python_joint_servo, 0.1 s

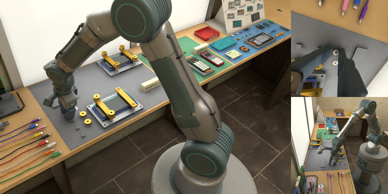R joints -1 29 111 -12 28 125, 585 -15 15, 21 -9 -97, 89 -40 23, 21. Torso joints 38. Base. Camera 22 474 760, 30 -67 -68, -88 -47 6
arm.servo_j([-0.017, 0.498, 1.944, -0.208, 0.497, 2.180])
arm.gripper.move(0.021)
torso.move(0.038)
base.move(0.000, 0.000, 0.000)

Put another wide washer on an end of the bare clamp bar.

arm.servo_j([-0.012, 0.505, 1.935, -0.175, 0.509, 2.146])
